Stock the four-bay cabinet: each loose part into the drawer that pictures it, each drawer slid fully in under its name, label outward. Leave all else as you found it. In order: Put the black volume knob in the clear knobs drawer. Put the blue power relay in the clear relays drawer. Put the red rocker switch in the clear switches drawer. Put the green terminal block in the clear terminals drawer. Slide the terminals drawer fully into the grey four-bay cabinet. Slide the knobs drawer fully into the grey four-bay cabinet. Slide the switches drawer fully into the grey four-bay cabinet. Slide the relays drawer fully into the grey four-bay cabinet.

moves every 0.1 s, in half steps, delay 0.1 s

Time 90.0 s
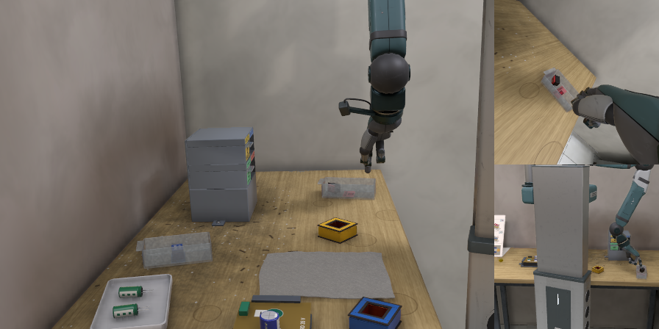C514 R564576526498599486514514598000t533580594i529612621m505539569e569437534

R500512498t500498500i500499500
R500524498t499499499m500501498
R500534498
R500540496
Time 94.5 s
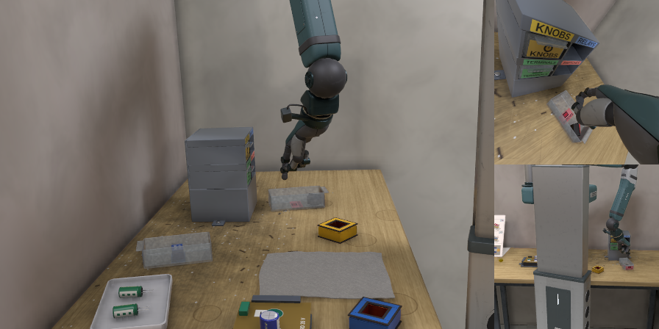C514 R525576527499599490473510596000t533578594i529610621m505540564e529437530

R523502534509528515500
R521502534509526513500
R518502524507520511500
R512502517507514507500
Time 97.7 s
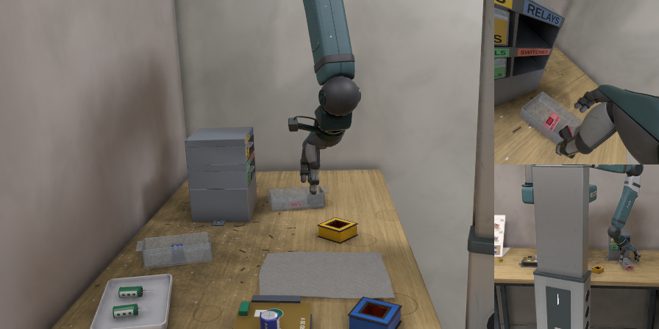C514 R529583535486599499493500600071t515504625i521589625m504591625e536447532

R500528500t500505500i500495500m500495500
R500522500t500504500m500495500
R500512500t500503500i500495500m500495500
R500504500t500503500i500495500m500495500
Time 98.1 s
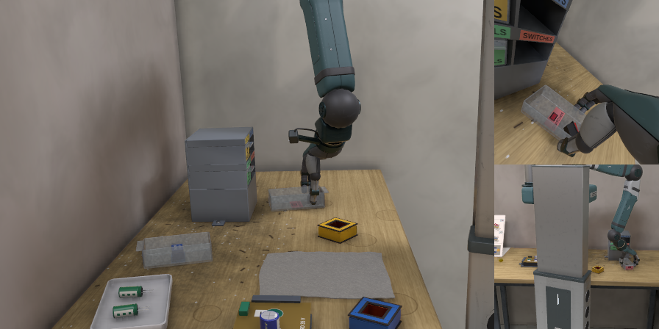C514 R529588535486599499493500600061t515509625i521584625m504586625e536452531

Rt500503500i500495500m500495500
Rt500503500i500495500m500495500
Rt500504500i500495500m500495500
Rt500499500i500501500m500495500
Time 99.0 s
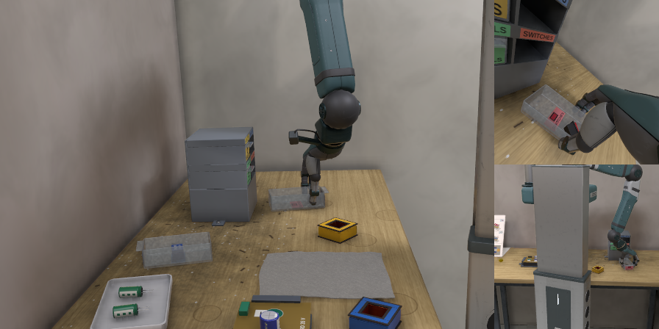C514 R529588535486599499493500600053t515512624i521579625m504580625e536452531

hold
R500498500
R500490500t500507500
R500480498500502502500
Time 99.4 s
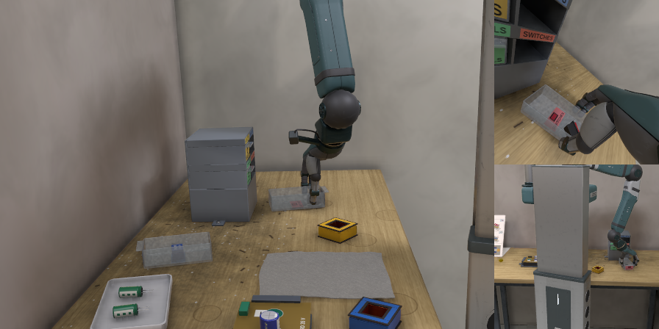C514 R529588535486599499493500600053t515511624i521579625m504579625e536451531

R498466496501506506500
R496456496501510510500
R493456493501516514500
R491460489500522520500
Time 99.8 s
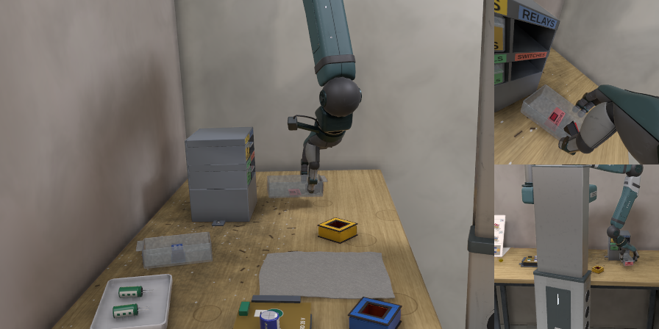C514 R528579534480598501501499600053t515511624i521579625m504579625e535445532

R489464491500522522500
R491470491502520520500
R493478493501516516500
R495486494501510510500
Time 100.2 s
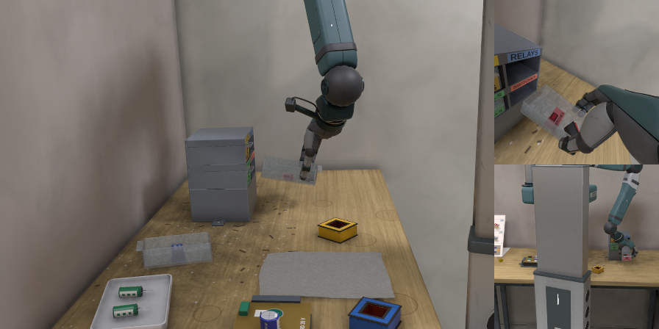C514 R526572533466594506516500599053t515511624i521579625m504579625e534442532

R498494496501504506500
R498498498500502502500
hold
hold
R494506505500498500500
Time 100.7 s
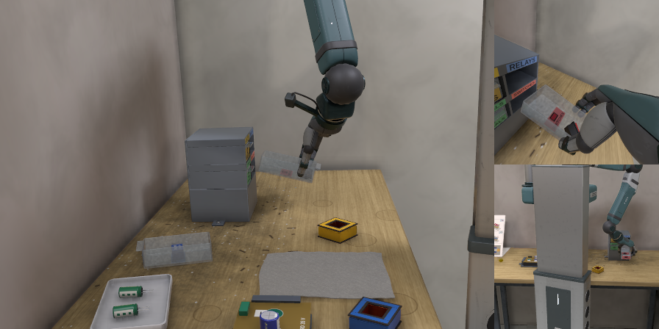C514 R525571532464593507518500598053t515511624i521579625m504579625e534442532

R487512507498496498500
R483514508498494498500
R481512508500494500500
R478512506500494500500
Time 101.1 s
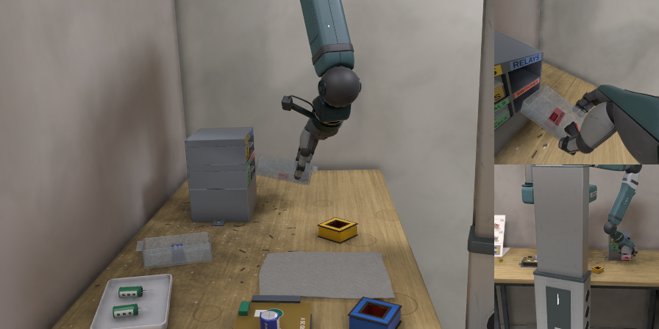C514 R523574534464593505515501599053t515511624i521579625m504579625e531443531

R480510506
R484496503500498504500
R490482499501502506500
R496484498
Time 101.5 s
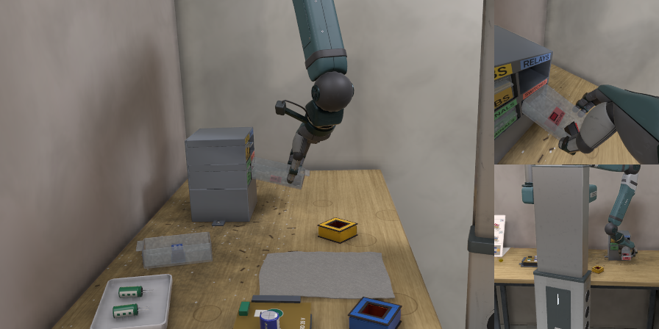C514 R519574535463593504513501599053t515511624i521579625m504579625e529442530

hold
Rt502507500i499495500
hold
hold
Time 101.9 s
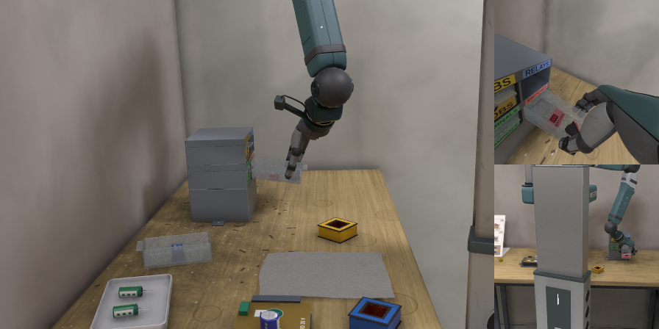C514 R519573535462592505514501599053t515511625i521579625m504579625e529442530

R494494501500500504500
R488488501503502506500
R478486502501502508500
R472488503501500508500
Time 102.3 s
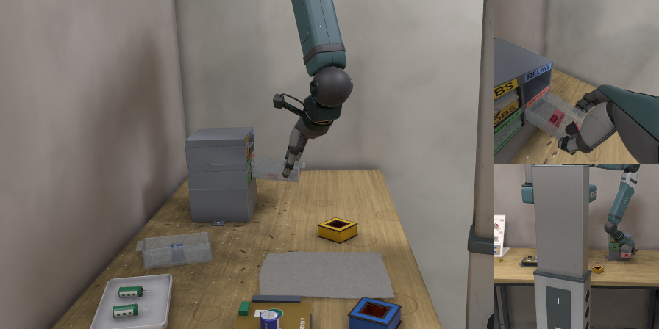C514 R517571535460591506515500599052t516511625i521579626m504579625e527441529

R468492503501500510500
R466496503501500510500
R470498505501500510500
R478500502t500506500i500497500m500499500
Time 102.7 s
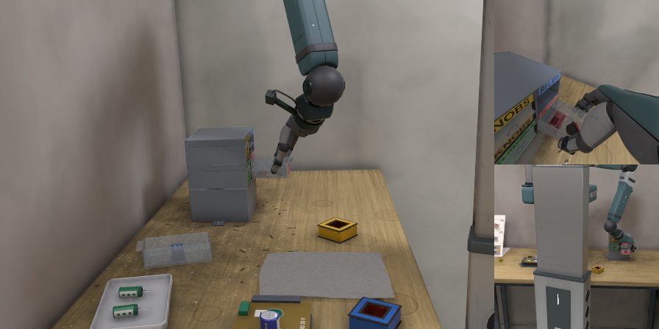C514 R510570536454588506515501599052t516511625i521579626m504579625e522441527

R488500501502500504500t500502500i500499500
Rt500499500i500501500m500501500
Rt500497500i500503500m500503500
Rt500495500i500505500m500505500
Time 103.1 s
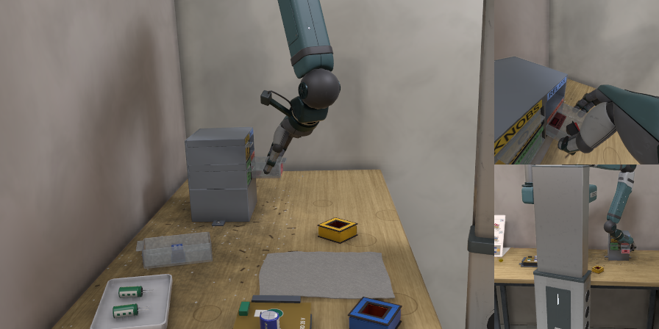C514 R508570536452587507515500599055t515510625i521580626m504580625e521441527

Rt500495500i500507500m500507500
Rt500498500
hold
hold
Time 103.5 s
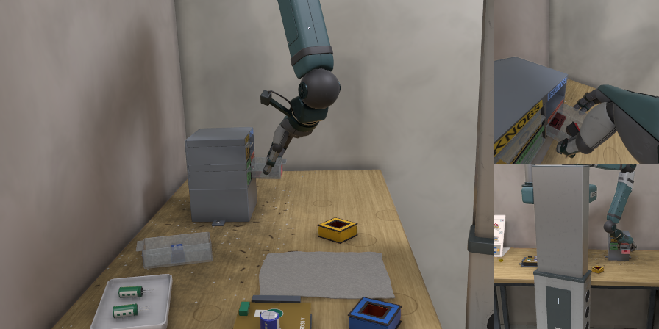C514 R508570536452587507515500599066t515506625i521587626m504587625e521441527

hold
Rt500501500
R510500497500502500500
R522502496500506500500
R538504495500510500500
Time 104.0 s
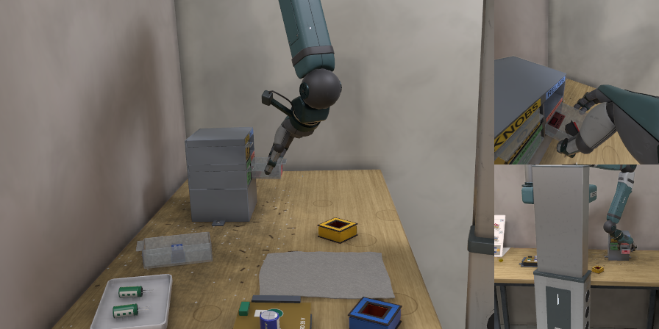C514 R510570536452587508517500599065t515507625i521587626m504587625e523442528

R548504496500514500500
R543504506500512500500
R530506521500510500500
R519508532500508500500
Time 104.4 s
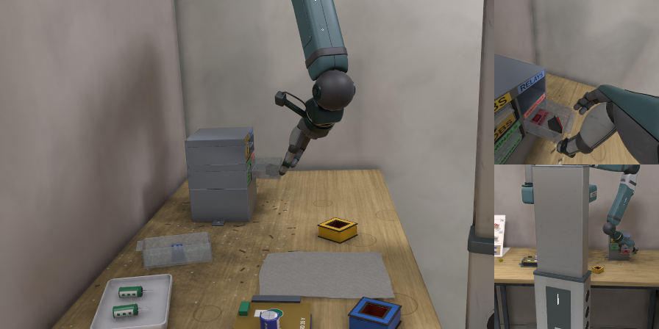C514 R518571537452587512525500597065t515507625i521587626m504587625e530444530

R507508535500506500500
R490506527500498500500
R472502519500494500500
R459500514500490500500t502505500
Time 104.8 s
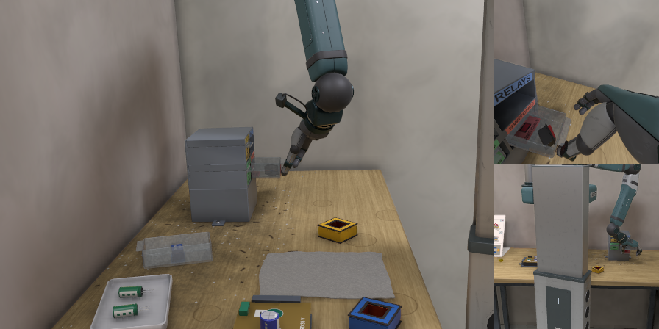C514 R516572542452587512525500597068t514503624i521587626m504587625e529443530

R455500512500488500500
R455498508500488500500t501501500
R456498506500490500500
R462500505500492500500t500499500
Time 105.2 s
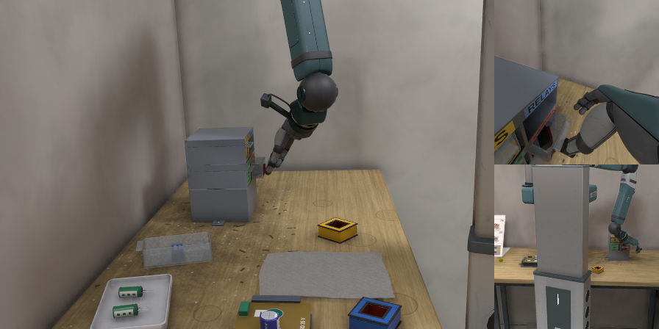C514 R507572545452587508517500598065t515507624i521587626m504587625e523442528

R470500503500494500500
R478500504500494500500
R484500501
R490500501
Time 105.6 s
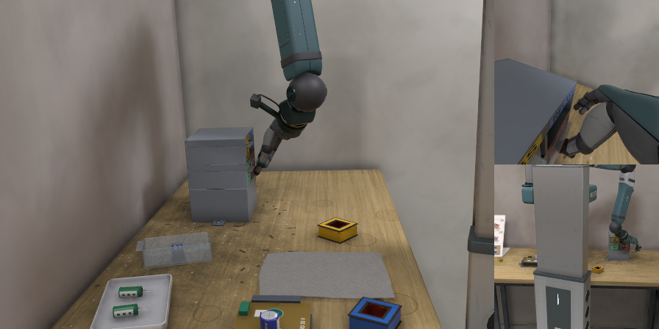C514 R502572545452587506513500599065t514507624i521587626m504587625e520441526

hold
hold
Rt504500500
R504500502
R512500501500502500500t505500501
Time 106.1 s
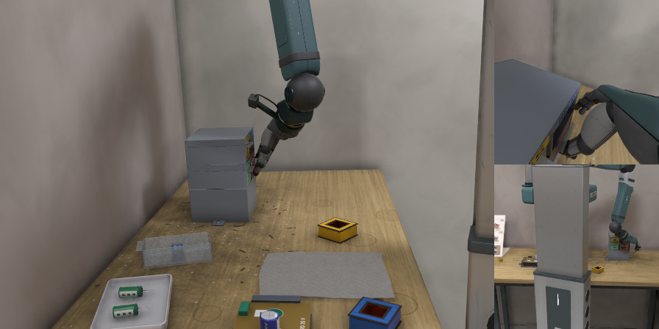C514 R501572545451587506513500599065t512507624i521587626m504587625e519441526

R524500498500506500500t506499501
R535500487500506498500
R540500472500502496500t501500500
R534502449499494492500t498500500
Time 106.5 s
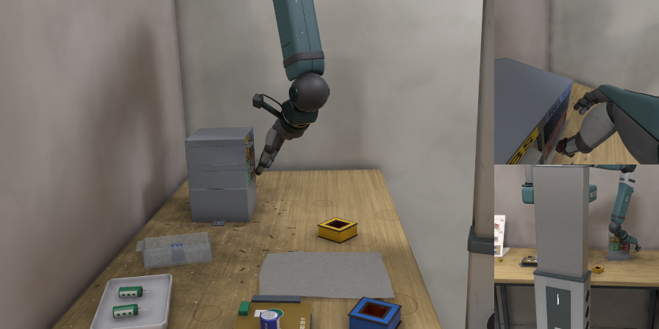C514 R506572543452588507515500599066t518506625i521587626m504587625e522442528

R525504425499486488500
R518504408499480484500
R515502402499476484500
R513502400499474484500
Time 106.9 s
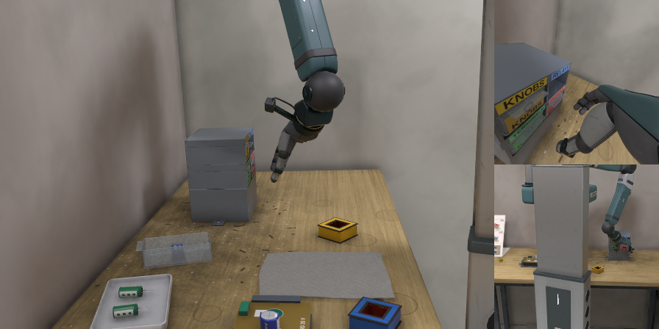C514 R512573526461592502504500600066t516506625i521587626m504587625e520445526

R509504403499470484500
R500504412501468486500
R491504421501466488500
R482502433499466488500
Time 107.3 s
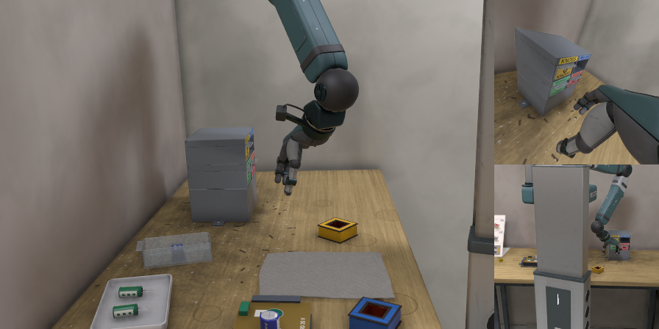C514 R514574506472596494482500598066t515506625i521587626m504587625e511450521

R477502442499466488500
R471502448501466490500
R468502453501464490500
R462502457501464490500
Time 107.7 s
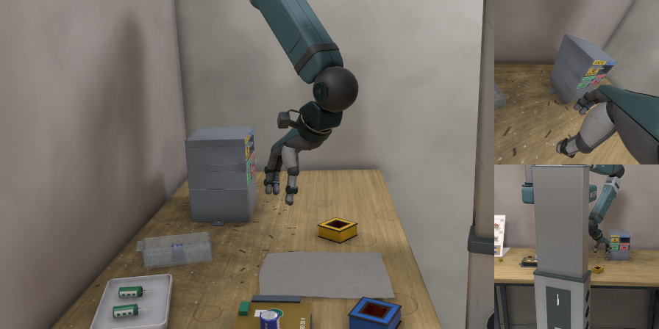C514 R509574493483598489457503590066t515506625i521587626m504587625e499450511

R458502462501466492500
R455502464501466492500
R451502466501464492500
R445502469503464492500
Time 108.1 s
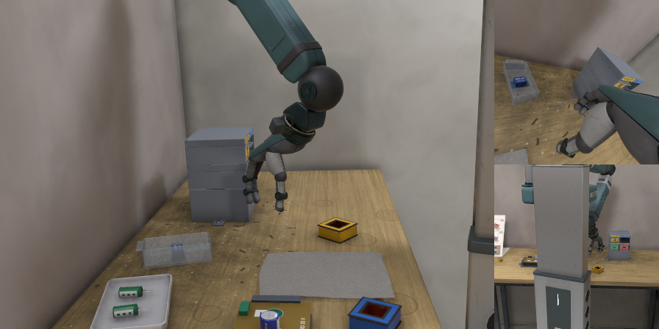C514 R501575485493599487435505575066t515506625i521587626m504587625e488446500

R441502469503466492500
R435502470503466492500
R429502470503466492500
R425502471505466491500
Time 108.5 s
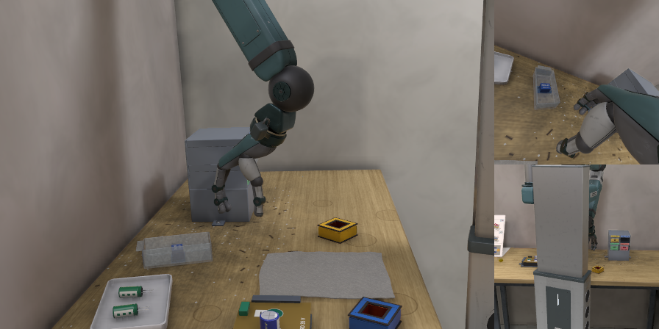C514 R488576479503599489417509556066t515506625i521587626m504587625e480439487

R423500469505466491500
R427500468505468493500
R435502472503474494500
R454502480504482496500
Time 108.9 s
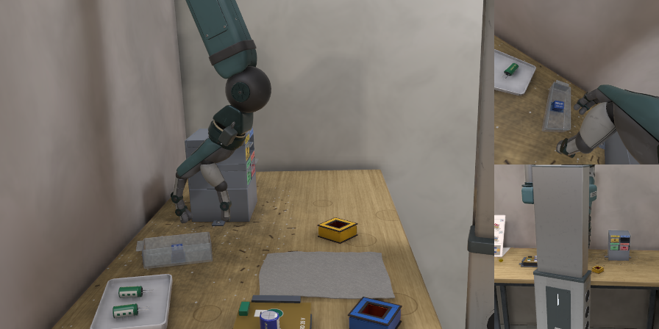C514 R472576473511599494407512534066t515506625i521587626m504587625e475434476

R471500487502488498500
hold
R498500496
R500500498500500500500
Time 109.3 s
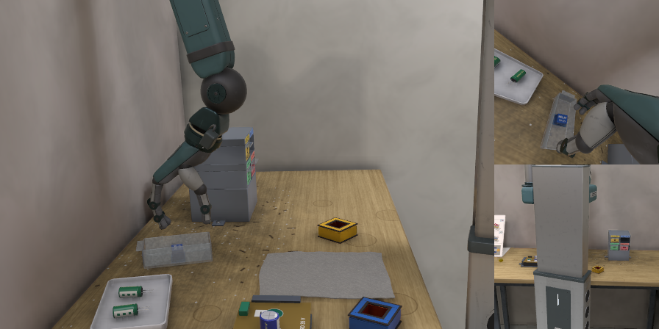C514 R467576471513599496405514527066t515506625i521587626m504587625e475433473

hold
Ri500501500
Rt516508501i501509499m500504501
Rt544532493i503528492m500521501
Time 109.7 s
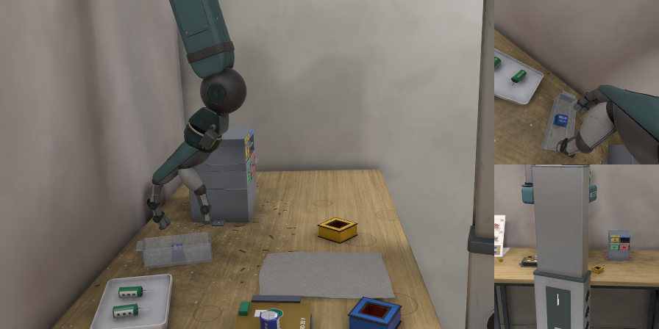C514 R467576471513599496405514527066t519507625i521589626m504588625e475433473

Rt555557477i504543482m500542495
Rt537573459i504539480m500551485
Rt498571455i503528480m501539482
Rt485546469m501519487
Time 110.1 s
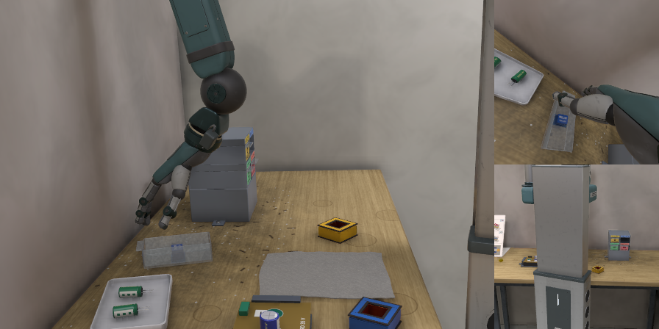C514 R467576471513599496405514527042t574581589i525635605m504641614e475433473

Rt484523484i501505495m500509491
Rt492504499i501497503m500497502
Rt496493509i502490509m500451519
Rt491485516i502478517m501403499
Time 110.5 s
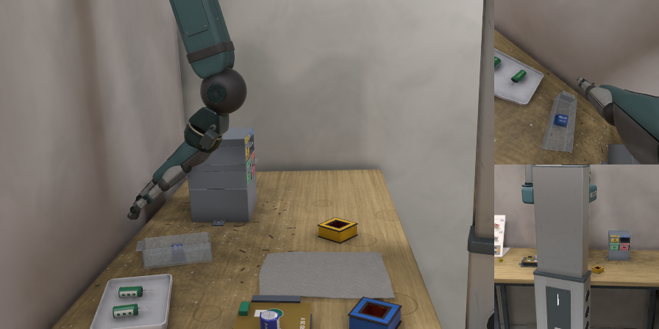C514 R467576471513599496405514527020t557601578i527637604m504635617e475433473

Rt482480516i502475517m501404458
Rt478484511m500443442
Rt484489505i500489505
Rt492495501
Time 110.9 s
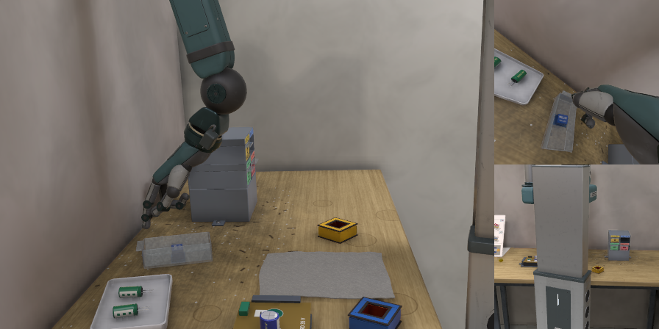C514 R467576471513599496405514527000t535581594i529612621m505540572e475433473

Rt498497502i500498501m500500493
R500502500t500498500m500501495
R500512502
R500524502
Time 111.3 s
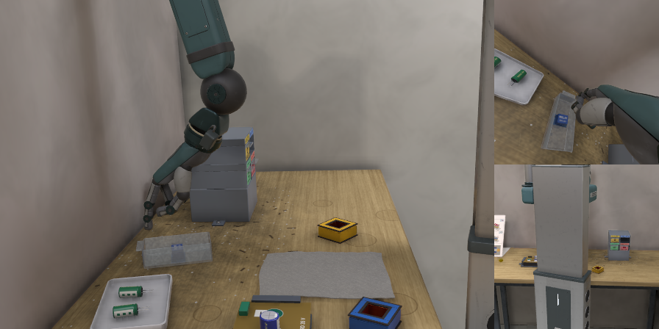C514 R467577471513599496405514527000t533578594i529610621m505540565e475434473

R498534502
R498540502
R497530512500504500500
R496514524500508500500
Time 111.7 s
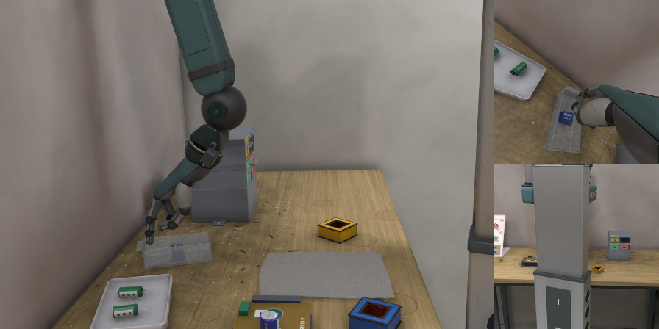C514 R466585472513599496405514528000t533578594i529610622m505541564e475441474

R498504540500512500500
R501502552500514500500
R513500555500516500500
R527500552500518500500
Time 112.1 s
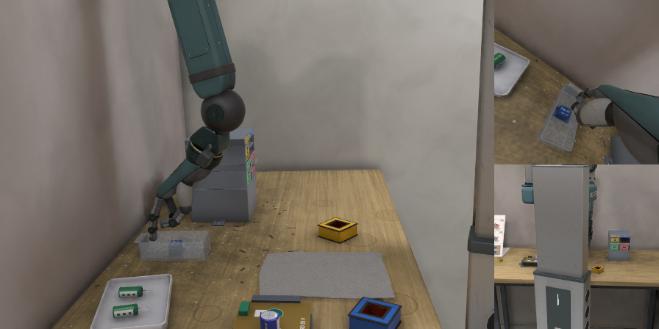C514 R467585482513599495409514538000t533578594i529610622m505541564e478442482

R538500545500516500500
R548500540500516500500
R553500531500516500500
R554500525500514500500
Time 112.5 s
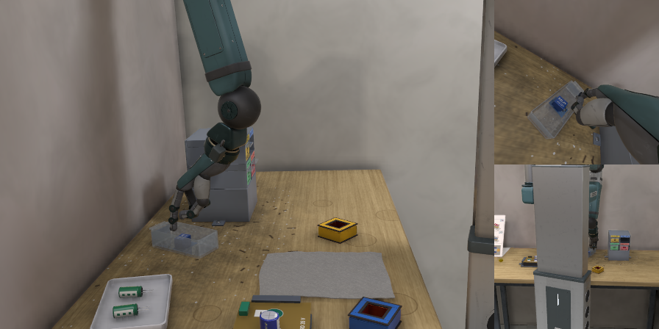C514 R476585490512599493414514549000t533578594i529610622m505541564e482443491

R558500517500512500500
R559500513500512500500
R561500505500512500500
R560500499500512500500
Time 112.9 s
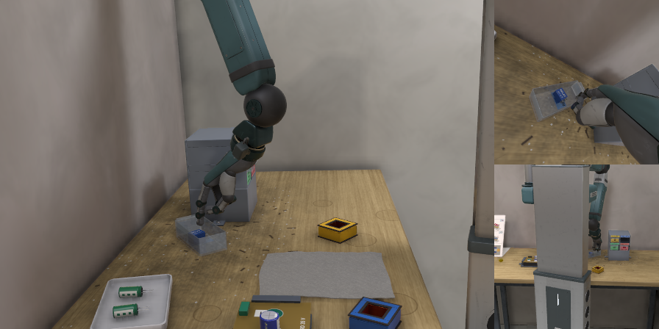C514 R489585492511599492419514557000t533578594i529610622m505541564e487445498

R560500493500510500500
R557500487500508500500
R556500479500506500500
R554500473500504500500
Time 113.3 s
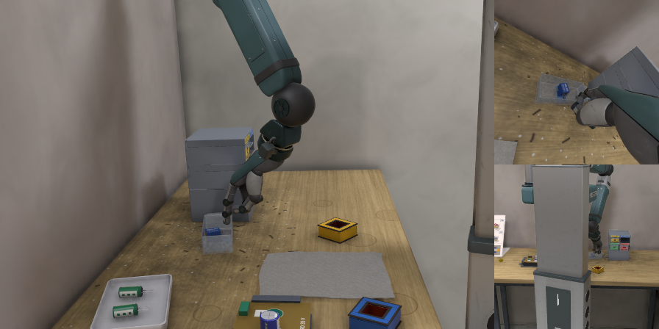C514 R501585489511599491423514562000t533578594i529610622m505541564e491449503

R551500469
R547500466
R543502460500498500500
R538502458500496500500
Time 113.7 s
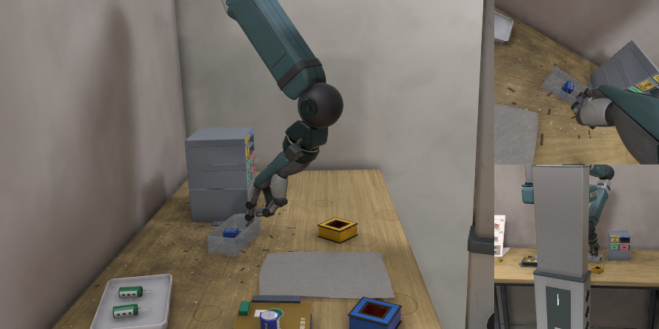C514 R512585481510599491423514563000t533578594i529610622m505541564e492456502

R529500465500496500500
R520500474500496500500
R511500487
R504500496
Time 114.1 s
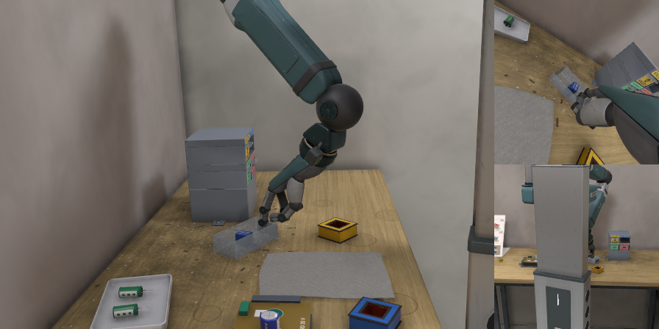C514 R516585476511599492422513561000t533578594i529610622m505541564e491461500

hold
hold
R494494501500498498500
R488486501500496498500
R490472501
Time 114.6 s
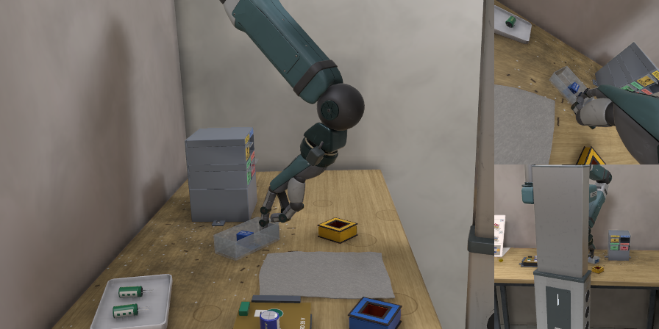C514 R516584476511599492421514560000t533578594i529610622m505541564e490458499

R494462501
R492464505500502502500
R483474512501504506500
R466488523503508510500
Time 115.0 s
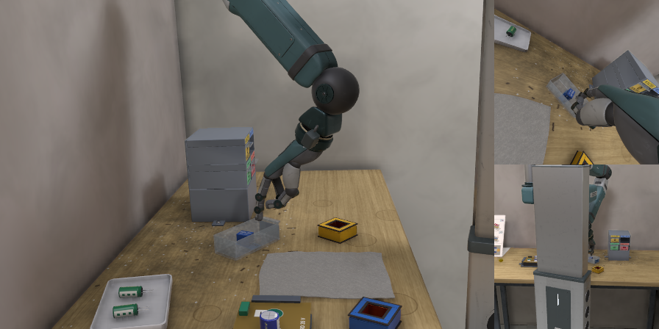C514 R513577477510599492421513560000t533578594i529610622m505541564e489451500

R455496532503512514500
R449500535503512516500
R453502532501512516500
R466502525501510512500
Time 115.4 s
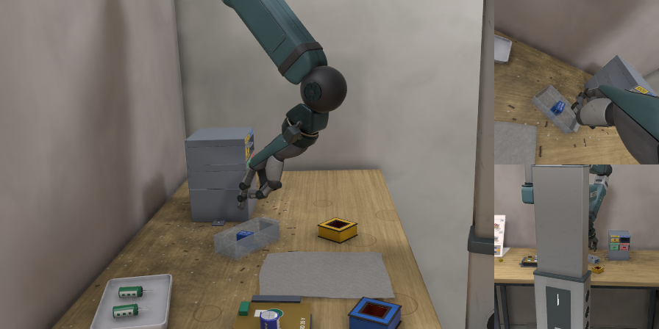C514 R503576483499600493425504566000t533578594i529610622m505541564e489449500

R479502516501506508500
hold
hold
R500500500
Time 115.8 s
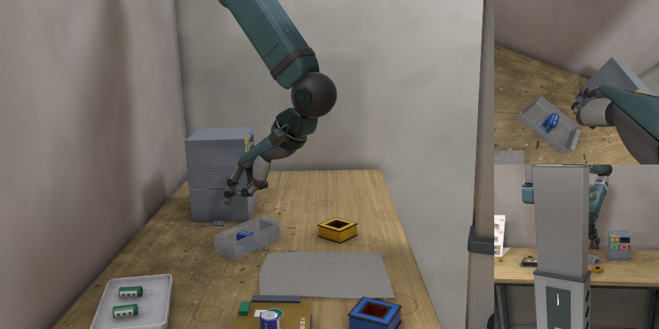C514 R499577486494600494428500569000t533578594i529610622m505541564e489449500

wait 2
Rt499494508i499499500m500499504
Rt497473524i496498502m500500524
Rt490436532i494497502m499526552
Rt487426522i494496502m499559554
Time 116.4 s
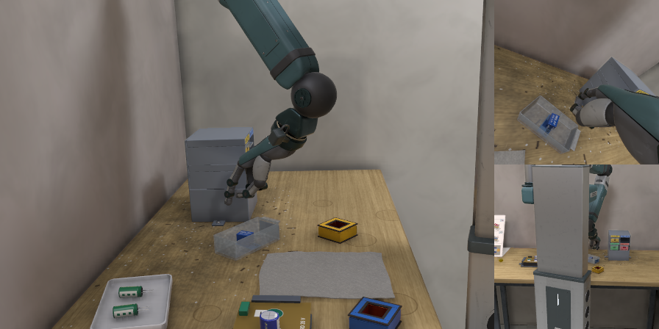C514 R499577486494600494428500569000t532564610i526610622m505538579e489449500

Rt487442507m499557535
Rt490464497m500538510
Rt494482496m500519500
Rm500511499
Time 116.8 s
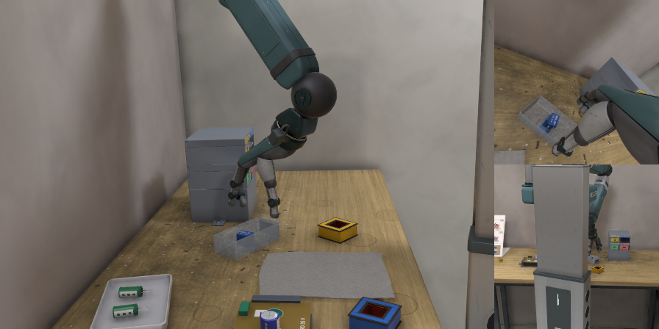C514 R499577486494600494428500569093t517494625i522606624m504597626e489449500

Rm500507500
hold
hold
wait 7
R500508500t500513502i499487502m500492500
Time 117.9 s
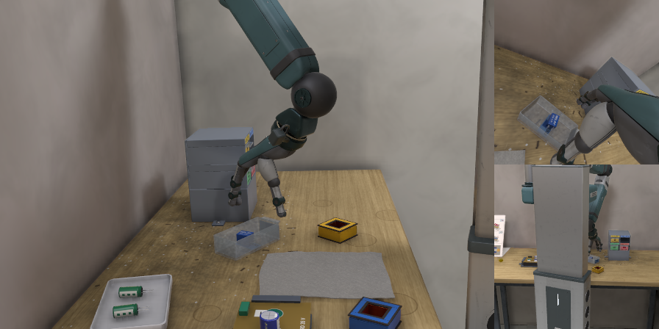C514 R499577486494600494428500569096t515488623i522606624m504607625e489449500

R502518500t500517502i499483502m500488500
R502524500t500515501m500489500
R500528500t500504500i500497500m500488500
R500530500t500503500i500498500m500495500
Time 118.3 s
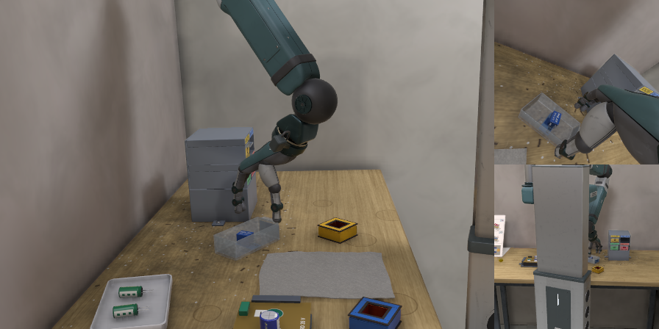C514 R499581486494600494428500569073t515504625i521590626m504595625e489454500

R500530500t500505500i500498500m500495500
R500528500t500504500m500495500
R500522500t500503500i500498500
R500512500t500503500i500498500m500495500
